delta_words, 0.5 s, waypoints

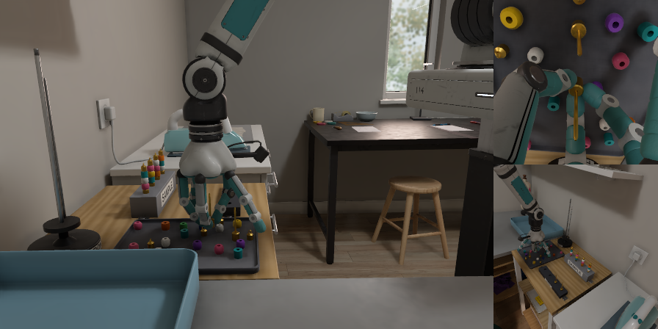R -73 263 648, 0 100 0, -73 0 -69, 9, tips 0 -12 146, 98 -32 141, 8 10 146, -7 10 146, -95 -31 143. Base. Camera 313, 0 24 97, 100 2 0

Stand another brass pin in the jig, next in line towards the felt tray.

R right 1 up 15 away 15 cw 3 close 9t500511494i493503504m494492495r506492494l504501501 B499500500
